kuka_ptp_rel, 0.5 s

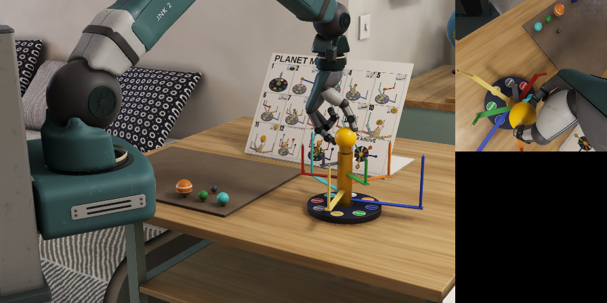R joints -16 43 79 58 -110, 624 125 995, 35 -49 -80, -48 64 -60, 23, tips 14 20 124, 15 72 125, 6 44 66. Torso joints 677. Base. Camera -169 -1032 1372, 40 87 -29, 91 -42 -3

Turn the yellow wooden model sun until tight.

PTP_REL {A1 2.35, A2 6.46, A3 -11.81, A4 5.42, A5 58.43}
GRIP(8.2)
SET_middle({middle_x 0.0, middle_y 1.1, middle_z -2.9})
